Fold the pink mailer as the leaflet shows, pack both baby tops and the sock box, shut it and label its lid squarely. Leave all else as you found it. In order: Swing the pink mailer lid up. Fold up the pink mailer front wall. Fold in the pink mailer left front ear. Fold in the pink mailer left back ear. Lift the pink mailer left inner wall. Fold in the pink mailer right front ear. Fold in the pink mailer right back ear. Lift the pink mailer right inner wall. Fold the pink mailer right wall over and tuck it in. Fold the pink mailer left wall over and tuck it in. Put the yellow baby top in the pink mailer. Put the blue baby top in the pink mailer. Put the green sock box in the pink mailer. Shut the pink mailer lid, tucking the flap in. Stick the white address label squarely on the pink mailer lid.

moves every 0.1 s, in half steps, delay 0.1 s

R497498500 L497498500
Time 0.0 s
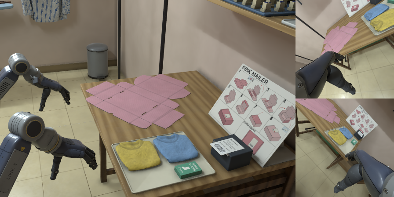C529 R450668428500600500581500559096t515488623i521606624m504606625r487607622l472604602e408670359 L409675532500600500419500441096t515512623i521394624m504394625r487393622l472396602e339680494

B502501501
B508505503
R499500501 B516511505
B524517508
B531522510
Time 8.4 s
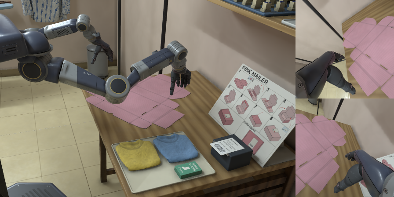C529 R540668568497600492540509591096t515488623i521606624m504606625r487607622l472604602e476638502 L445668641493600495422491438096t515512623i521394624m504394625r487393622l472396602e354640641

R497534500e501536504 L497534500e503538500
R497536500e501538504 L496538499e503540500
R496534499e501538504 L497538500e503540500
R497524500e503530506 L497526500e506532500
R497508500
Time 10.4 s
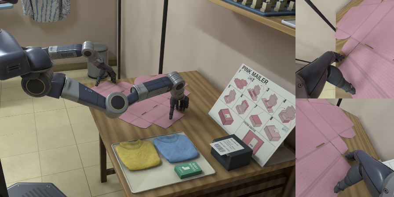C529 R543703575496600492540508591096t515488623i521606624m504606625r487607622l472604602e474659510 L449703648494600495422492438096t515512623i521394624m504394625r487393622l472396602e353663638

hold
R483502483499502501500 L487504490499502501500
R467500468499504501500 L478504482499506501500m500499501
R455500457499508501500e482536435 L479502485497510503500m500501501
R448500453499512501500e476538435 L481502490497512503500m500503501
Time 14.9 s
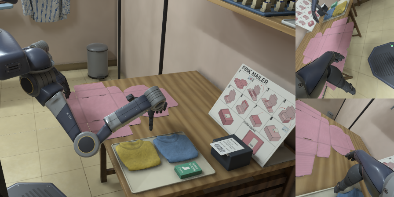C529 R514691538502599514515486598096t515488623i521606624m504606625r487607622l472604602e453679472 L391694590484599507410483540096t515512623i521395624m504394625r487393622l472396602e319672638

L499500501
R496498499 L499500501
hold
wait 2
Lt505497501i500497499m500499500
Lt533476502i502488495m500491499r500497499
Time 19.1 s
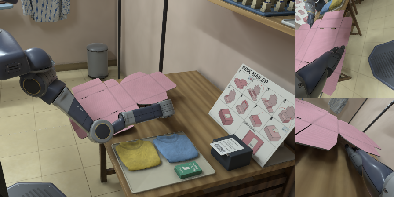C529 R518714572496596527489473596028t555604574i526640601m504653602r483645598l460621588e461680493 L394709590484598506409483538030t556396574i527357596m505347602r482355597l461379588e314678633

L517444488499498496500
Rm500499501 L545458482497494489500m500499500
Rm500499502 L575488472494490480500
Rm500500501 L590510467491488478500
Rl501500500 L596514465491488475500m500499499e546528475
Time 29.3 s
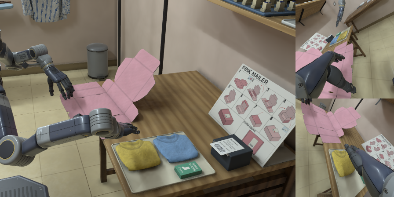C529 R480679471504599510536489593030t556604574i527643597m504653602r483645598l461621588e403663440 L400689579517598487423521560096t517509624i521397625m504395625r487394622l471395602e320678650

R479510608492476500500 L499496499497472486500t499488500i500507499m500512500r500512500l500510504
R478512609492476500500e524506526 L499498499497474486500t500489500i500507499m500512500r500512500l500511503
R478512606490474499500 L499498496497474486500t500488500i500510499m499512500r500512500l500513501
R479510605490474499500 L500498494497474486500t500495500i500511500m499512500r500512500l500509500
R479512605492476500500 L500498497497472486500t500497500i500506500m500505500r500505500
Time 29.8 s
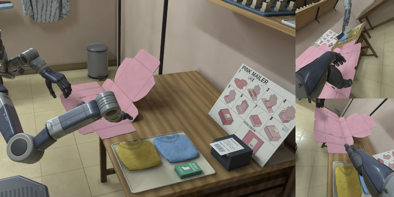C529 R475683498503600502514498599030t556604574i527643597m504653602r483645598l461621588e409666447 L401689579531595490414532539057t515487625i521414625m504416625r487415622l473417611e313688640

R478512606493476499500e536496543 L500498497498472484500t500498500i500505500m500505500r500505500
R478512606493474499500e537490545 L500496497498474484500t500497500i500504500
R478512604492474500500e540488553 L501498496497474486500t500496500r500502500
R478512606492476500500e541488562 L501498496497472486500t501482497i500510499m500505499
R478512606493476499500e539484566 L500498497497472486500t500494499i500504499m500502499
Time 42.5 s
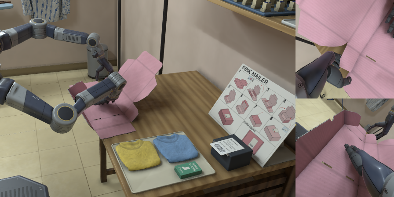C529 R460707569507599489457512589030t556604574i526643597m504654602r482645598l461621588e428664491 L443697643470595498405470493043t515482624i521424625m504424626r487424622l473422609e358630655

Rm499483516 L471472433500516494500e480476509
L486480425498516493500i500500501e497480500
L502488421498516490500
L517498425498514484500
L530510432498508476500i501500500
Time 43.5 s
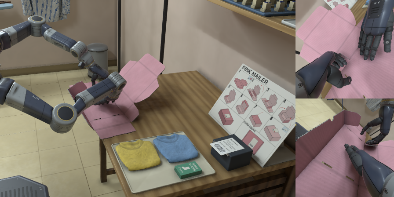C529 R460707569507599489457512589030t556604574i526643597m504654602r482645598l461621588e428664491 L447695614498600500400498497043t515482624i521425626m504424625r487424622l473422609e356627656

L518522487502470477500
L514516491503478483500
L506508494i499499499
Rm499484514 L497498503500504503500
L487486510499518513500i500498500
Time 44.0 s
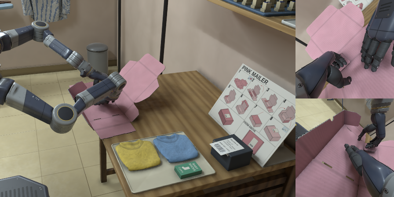C529 R460707569506599490457512589030t556604574i526643597m504654602r482645598l461621588e428664491 L451700611513599503404513477043t515482624i521425625m504424625r487424622l473422609e360634653

Rm499483515 L483480514497526520500
L482478513497528520500e485460507
L480478514497526520500
L479478522500524523500
Rm500484515 L475478529502522524500i500501500
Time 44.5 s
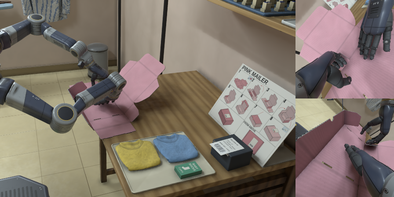C529 R460707569507599489457512589029t556604574i526643597m504653602r482645598l461621588e428664491 L445695615495600500400495500043t515482624i521423625m504424625r487424622l473422609e356625655

L469478537500516525500
L465482550500504523500e486488506
L464490568500492520500e476488510
L457492581500488514500e465494516
L452488581500492508500e449494521
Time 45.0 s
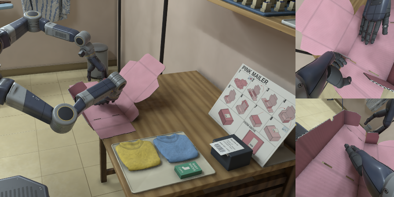C529 R460707569506599489457512589030t556604574i526643597m505654601r482645598l461621588e428664491 L436690629475597501403475505043t515482624i521424625m504424625r487424622l473422609e351622657

L461488557
Rm499483516 L483494523
Rm499483515
L501500499
Lt500501500i500499500m500499500r500499500l500499500
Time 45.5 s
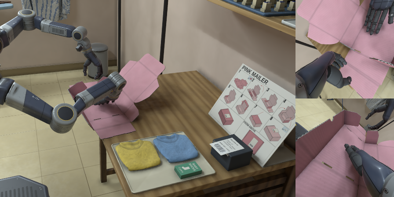C529 R460707569506599490457512589029t556604574i526643597m504653602r482645598l461621588e428664491 L429688639473596500404473503043t515482624i521424625m504424625r487424622l473422609e343621661

L492500500498506493500t500510500i500491500m500491500r500490500l500490500
L479500502494514483500t500512500i500488500m500488500r500488500
L472500503490520476500
L470500502488522475500
L470500502490522476500l500498500
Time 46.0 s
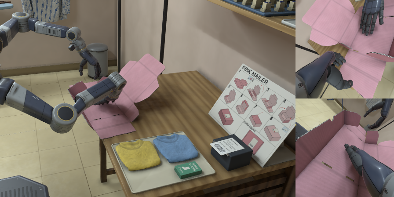C529 R460707569507599490457512589029t556604574i526643597m504653602r482645598l461621588e428664491 L425688640486599498402486515066t515493624i521413625m504413625r487412622l473412609e333625664

L473500502490522476500
L473500502488520475500
Rm500484515 L472500503487520476500e441558495
L472500503490522476500
L472500503490522476500
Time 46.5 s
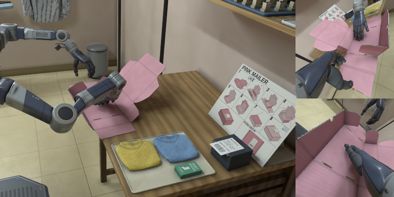C529 R460707569507599490457512589029t556604574i526643597m504653602r482645598l461621588e428664491 L419688640506599489406509533067t515494624i521412625m504412625r487412622l473411609e315641665

L472502503490522476500
L472502503490522476500
L472502503490522476500
Rm499484515 L473502505490522476500
L473502505490522476500
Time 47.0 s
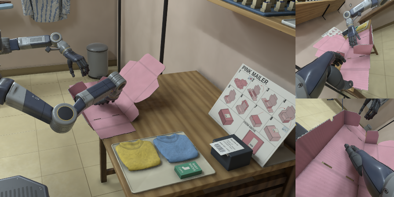C529 R460707569507599489457512589029t556604574i526643597m504653602r482645598l461621588e428664491 L411689641527593475422536550067t515494624i521412625m504412625r487412622l473411609e303659658

L472502503490522476500
L476518505487520476500e497542475
L482542505483516478500e505548472
L486566506480514478500e518554470
L490580507478514479500e531550471
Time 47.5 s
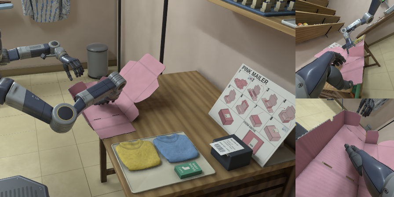C529 R460707569507599489457512589030t556604574i526643597m504653602r482645598l461621588e428664491 L405693642541582460441557556067t515494624i521412625m504412625r487412622l473411609e301673650

L499562496484510485500
L508526480
L512502470500502500500
L514496469
L511498477
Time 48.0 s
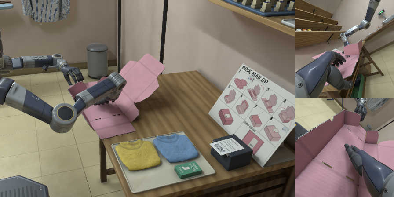C529 R460707569507599490457512589030t556604574i526643597m504653602r482645598l461621588e428664491 L406705638546571448452570553067t515494624i521412625m504412625r487412622l473412609e306682645

L505500489
hold
hold
Rm500484514 L504458493503500503500e492482514
L510418484507500504500e489468526
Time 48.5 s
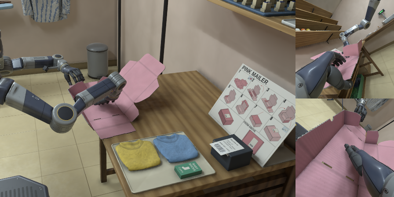C529 R460707569507599490457512589030t556604574i526643597m504653602r482645598l461621588e428664491 L407704636546572448452569553067t515494624i521412625m504412625r487412622l473412609e307683644

Rl500499500 L515408473e498468525
L523416461e507474521
L532428447t499498501e516478518
Rl499504495 L539442434500500500500e524482518
L545458424501500501500e534486516
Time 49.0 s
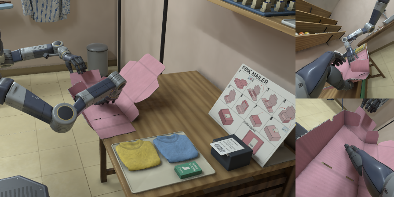C529 R460707569507599489457512589029t556604574i526643597m505653602r482645598l461618591e428664491 L413681626544575450451567556070t515497624i521412625m504412625r487412622l473412609e307675651

L550474420503500503500t500496500e543488513
L552490417t500496500e550492509
Rm499484515 L546500430501498501500t501496500
L503502489500498500500
Rm499484515 L458498552497500497500t500497500
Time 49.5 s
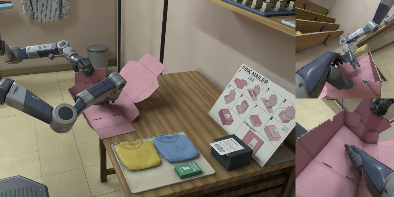C529 R460707569506599489457512589030t556604574i526643597m505653602r482645598l461620589e428664491 L426677608542577452449564557067t515494624i521412625m504412625r487412622l473412609e318671655

L438496582t501498500e443508490
L436496586497500497500e448498494
L436498586497500497500t501499500e453496494
L440498579t500501500e462496494
L463498550t500502500e480496497
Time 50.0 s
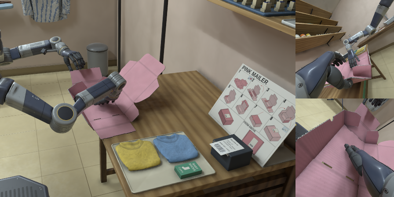C529 R460707569507599489457512589029t556604574i526643597m504653602r482645598l461620588e428664491 L409676629545574450450567555065t515492624i521412625m504412625r487412622l473412609e305672652

Le496496501
hold
hold
hold
L507464496513502510500t500496500i500504500m500504500r500504500l500502500
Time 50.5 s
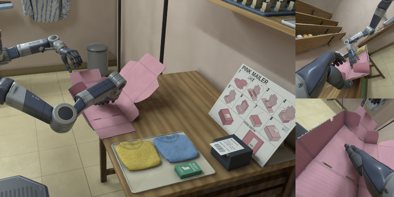C529 R460707569507599489457512589030t556604574i526643597m504653602r482645598l461620588e428664491 L406676633545574450450567555067t515494624i521412625m504412625r487412622l473412609e302672651

L520432488523506519500t500488500i500512500m500512500r500511500l500510500e529414553
L536438474526506522500t500488500i500512500m500512500r500511500e548400554
L549460458526504522500t500489500i500512500m500512500r500512500
L564486442524504518500t500490500i500512500m500512500r500513500l499507499
L575508431523504517500t500491500i500505500m500506500r500506499l499510500e594438515
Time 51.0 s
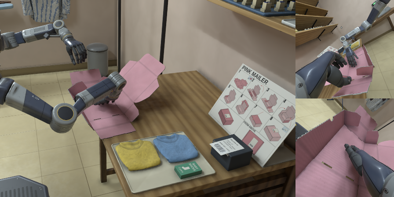C529 R460707569507599489457512589029t556604574i526643597m504653602r482645598l461620588e428664491 L414664627528590466443544569038t515480625i521427626m504427626r487426622l473422609e312652662

L579516427523504517500t500497500i500505500m500506500r500505499l500505500e603434505
L579516427523504517500t500496500m500503500l500504500
L579520427523502517500t500492498i500506499m500504499r500502500
L574528430523502517500t500498500i500501500m500501500e614454466
L553556448519502512500e584478468
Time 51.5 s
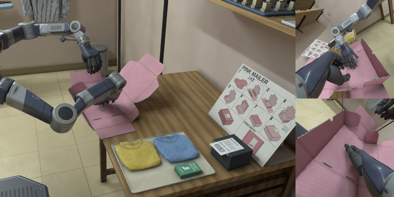C529 R460707569507599489457512589029t556604574i526643597m504653602r482645598l461620588e428664491 L434668610512598483441521578022t515472624i521435625m504435625r487433621l472431609e341636662

Rm499485514 L532586470514500508500m500499500e552510475
Rm499484515 L521602481513500507500t500501500e542532477
L518602481511500508500e536532477
L514590483509500506500e532528478
L510572490506500503500
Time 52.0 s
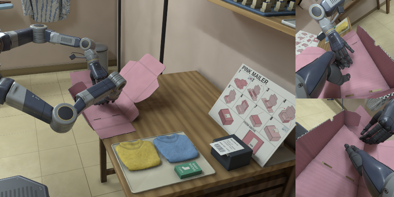C529 R460707569507599489457512589030t556604574i526643597m504654602r482645598l461620588e428664491 L444693601501600498440502580023t515472624i521434626m504435625r487434621l472432609e358637654

L504556496
L499544499
L497524500
hold
L499512499
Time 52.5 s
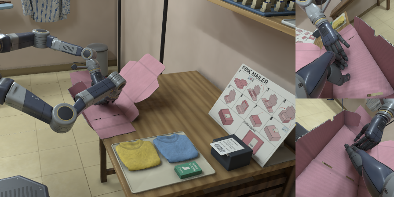C529 R460707568507599489457512589029t556604574i526643597m504653602r482645598l461620588e428664491 L445703600501600499440501580022t515472624i521434625m504436625r487434621l472432609e361643652

Lm501498501
R501512493m500484515 Lm501497501
R500494494
R500472494489504497500
R497458486493508499500m501486512 Lm500498501
R493452479500514500500m501490507 Lt499499501
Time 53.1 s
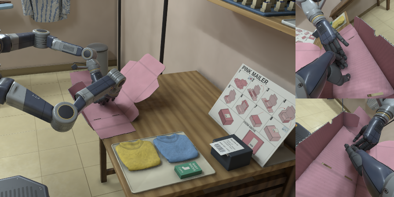C529 R460703568507599487458515590023t556604574i526643597m504641614r482645598l461620588e428663491 L445703600500600499440501580023t515473624i521435625m505434625r487434621l472432609e361643652

R484450471507522501500m501507494
R477452461513528504500m500512490
R475454457514530505500m500512490
R477456458516530504500m500509491 L497512500500500500500t499499500m499500500
R481466465517530503500e469524445
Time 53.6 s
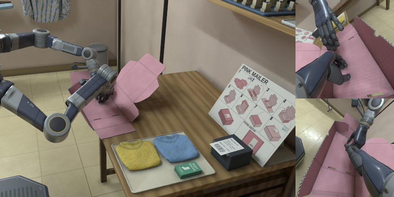C529 R455690558502600496480504598028t556604574i526643597m505649606r482645598l461621588e425666478 L445703600500600500440500580023t515472625i521434626m504434626r487434621l472432609e361643652

R485474472517530500500
R487480476517530497500
R487482479518530495500 Lt499498499
R488484480518528495500
R488484480518528495500
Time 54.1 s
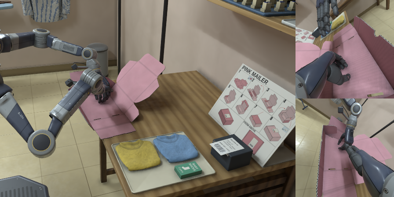C529 R451684552505599513509487599030t556604574i526643597m505654602r482645598l461621588e415675465 L445703600500600500440500580023t515473625i521435625m504434626r487434621l472432609e361643652

R488484480518528495500
R488484480517530494500 L497512500m501500500
R488484480517530494500
R487484482518528495500
R487484482518528495500e445536499
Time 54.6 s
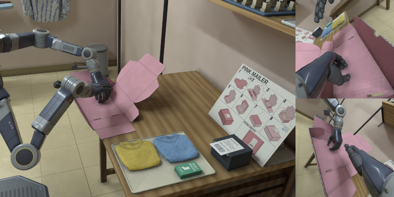C529 R449679547516595527535469589030t556604574i526643597m505654602r482645598l461621588e401686461 L445703600500600500440500580023t515473624i521435625m504434625r487434621l472432609e361643652

R488484480517530494500e445536505 Lt499497500
R487486482517530494500e441540515
R488486483517526494500
R491490489511516497500 Lt500496499
hold
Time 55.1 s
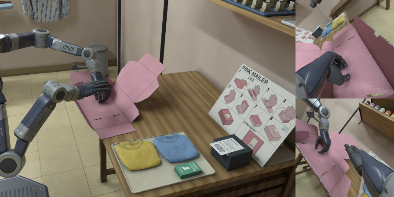C529 R446674542529588537554453570030t556604574i526643597m505654602r482645598l461621588e385697464 L445703600500600500440500580023t515473625i521434625m504434625r487434621l472432609e361643652

hold
hold
Lm499500500
R500500500
R501500499
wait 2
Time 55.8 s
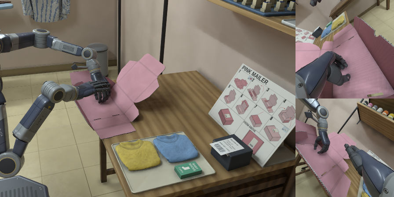C529 R446674542529588537554453569030t556604574i526643597m505654602r482645598l461621588e383698465 L445703600500600500440500580023t515473624i521435625m504434625r487434621l472432609e361643652

R500500500 Lt500495499
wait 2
Rt510492505i499495506m500498503 Lm501500500
Rt522467521i498489512m500489510r501495505
Rt513438538i496474521m499474518r503484513l503497504 Lt500496500
Rt479416544i496473519m499461518r504477517l507493507 Li500499500
Rt442416529m500466512r504472516l510486512
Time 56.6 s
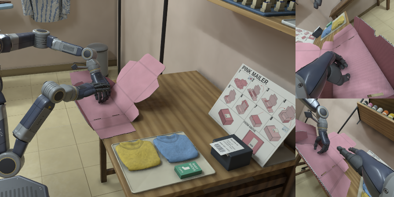C529 R446674542529588537554453569047t576573595i524631610m504640614r483638604l461620589e383698464 L445703600500600500440501580022t515471624i521435625m504435625r487434621l472432609e361643652

Rt447446512i499486507r503480510
Rt469472498m500493501r502487506l504493505 L497512500
Rt488489497 Lt500498500
R499504499t495503500i500495502m500495500r500493501l501496503
R491522494501506499500i500495501m500495500r500494500e462516511
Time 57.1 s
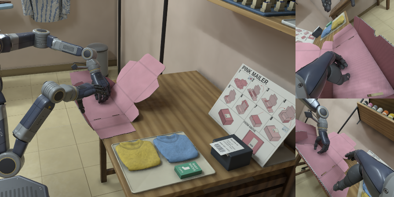C529 R446674542529588537554453569096t518490623i521606624m504607625r488608622l471605602e383698464 L445703600500600500440500580021t515470624i521434625m505435625r487434621l472432609e361643652

R483540492503510497500i500495501m500495500e420536537 Lt500499500
R479548490503512497500t500501500m500499500r500496500l501497502
R484552493503510497500t500512501i499495501m500497500
R497556500501506499500t500503500i500499500m500499500 Lt499500500
R509562506t500512501i500493501m500495500e431500640
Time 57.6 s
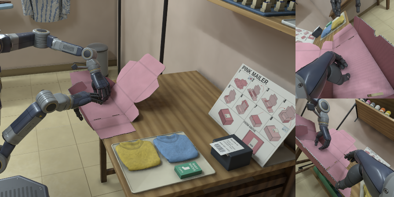C529 R443685540534587537559450564087t515498625i521599626m504601625r488600622l472599605e360707481 L445703600500600500440500580021t515470624i521434625m505435625r487434621l472432609e361643652

R520546511t500493499i500501499m500498500 Li500501500
R531514514m500499500 Lt500501500
R541492512e583496363
R544484526i500501500e599480387
R545476546 Lt500501500i500500501
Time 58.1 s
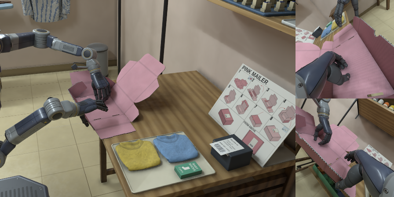C529 R450693543534587536560451563087t515496624i521598625m504598625r488599622l473597606e361707482 L445703600500600500440500580022t515471624i521435625m505435625r487434621l472432609e361643652

R536476560 Lm499500500
R522480569
R505486572t501502501
R493492574 Li500498500
R480500570t502502501
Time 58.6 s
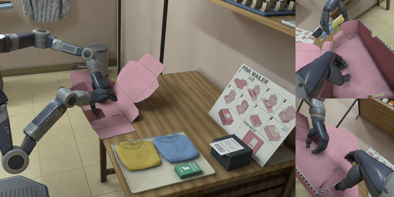C529 R457688559534587536559451564089t514494624i521598625m504598625r488599622l473597606e386700473 L445703600500600499440501580022t515472624i521436626m504435625r487434621l472432609e361643652

R468506564 Li500497500
R492506520t502502500 Lt500500501
R532502461e500494475 Li500498501
R545506419 Lm501500500
R532512406t500499500
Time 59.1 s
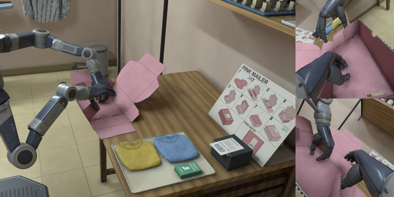C529 R457688567534587536559450563086t515497625i521598625m504598625r488599622l473598606e389699476 L445703600500600500440501580021t515471624i521434625m504434625r487434621l472432609e361643652

R524484429
R526442464
R520444488 Lt500502500
R507474498 Li500498500
hold
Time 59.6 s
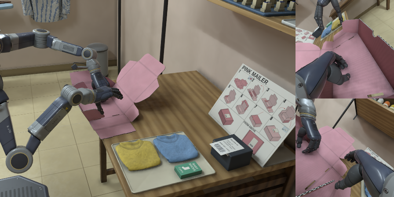C529 R465681552534587536559450563087t515496625i521598625m504598625r488599622l473598606e392695468 L445703600500600500440500580021t515471624i521435626m505434625r487434621l472432609e361643652

Li500497500
hold
R500496494492498506500 Lt500502501i500497501
R501492484482496516500 Lm499500500
R502488477476494522500e569442475
